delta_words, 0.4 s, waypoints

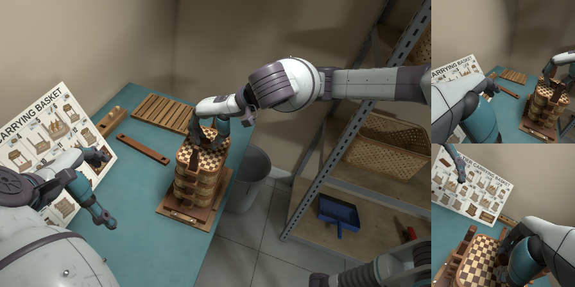R 62 566 591, -1 100 0, -87 -1 48, 21, tips 20 38 153, 33 81 155, 8 78 153. L -152 538 382, 55 81 21, 35 0 -93, 119, tips 21 26 145, 30 -142 146, 5 -143 148. Base. Camera 795, 10 69 71, 99 -15 0

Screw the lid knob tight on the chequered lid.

R right 0 ccw 26 open 2t499499500i500501500m500501500 L right 0t501500500i500500500m500501500 B500500500
